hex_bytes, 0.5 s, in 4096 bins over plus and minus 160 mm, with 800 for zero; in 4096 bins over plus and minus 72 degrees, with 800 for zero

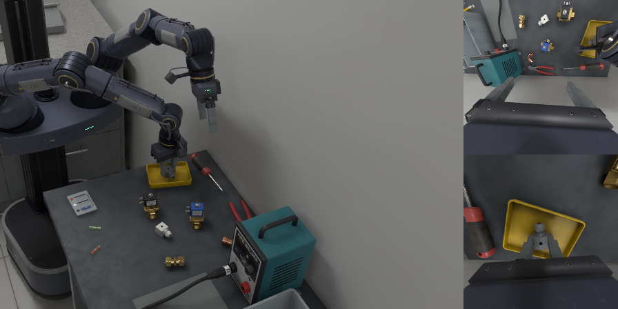R -76 1163 1277, 0 100 0, -81 0 -59, 27. L 35 854 1158, 22 94 -27, -25 32 91, 110. Camera 2044, 8 64 77, 99 -12 0

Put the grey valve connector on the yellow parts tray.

8017F67FF800800800942800800800800800800000
